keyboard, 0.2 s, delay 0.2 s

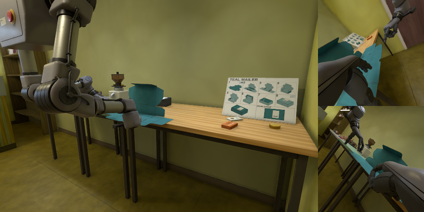R -162 329 890, -6 85 52, -9 -52 85, 0, tips 33 78 95, 26 110 121, 5 40 64, -11 38 59, -27 36 54. L -378 278 1111, 18 98 1, -98 17 9, 96, tips 15 10 124, 26 -103 125, 5 -104 125, -16 -104 122, -39 -100 104. Base. Camera 1110, 0 21 98, 100 2 0

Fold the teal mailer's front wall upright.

R> a4 f12 w3 i2 e1 L> d36 f2 w30 i1 e7 j2 thumb 0 -1 1 middle 0 1 0 ring 0 1 0 little 0 -2 0
